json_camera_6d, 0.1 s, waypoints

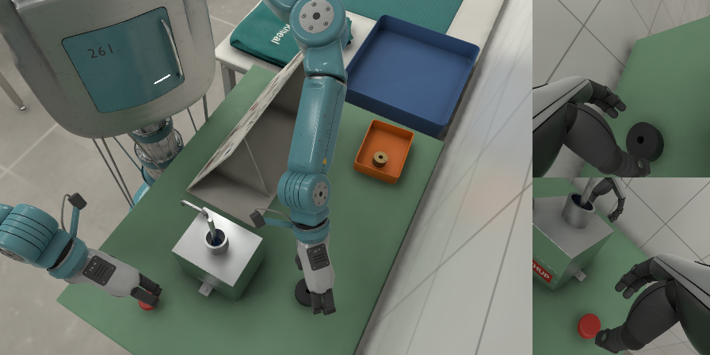R -238 200 733, 6 48 88, 90 36 -26, 60, tips 15 10 124, 24 84 125, 7 84 125. L 86 211 783, 0 52 85, -35 -80 49, 73, tips 15 -3 124, 24 -91 125, 6 -91 125. Base. Camera 840, -1 -52 -85
{"right": {"position": [-0.238, 0.200, 0.733], "rotation": [0.434, -0.802, 0.411, 0.899, 0.356, -0.255], "gripper": 0.060, "thumb": [0.015, 0.010, 0.124], "index": [0.024, 0.084, 0.125], "middle": [0.007, 0.084, 0.125]}, "left": {"position": [0.086, 0.211, 0.783], "rotation": [-0.938, 0.298, -0.177, -0.347, -0.801, 0.488], "gripper": 0.073, "thumb": [0.015, -0.003, 0.124], "index": [0.024, -0.091, 0.125], "middle": [0.006, -0.091, 0.125]}, "base": [0.000, 0.000, 0.000]}

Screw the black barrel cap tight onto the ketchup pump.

{"right": {"position": [-0.238, 0.216, 0.758], "rotation": [0.337, -0.814, 0.473, 0.942, 0.283, -0.183], "gripper": 0.060, "thumb": [0.015, 0.010, 0.124], "index": [0.024, 0.084, 0.125], "middle": [0.007, 0.084, 0.125]}, "left": {"position": [0.087, 0.211, 0.783], "rotation": [-0.939, 0.297, -0.174, -0.344, -0.802, 0.488], "gripper": 0.074, "thumb": [0.015, -0.003, 0.124], "index": [0.024, -0.091, 0.125], "middle": [0.006, -0.091, 0.125]}, "base": [0.001, 0.000, 0.000]}
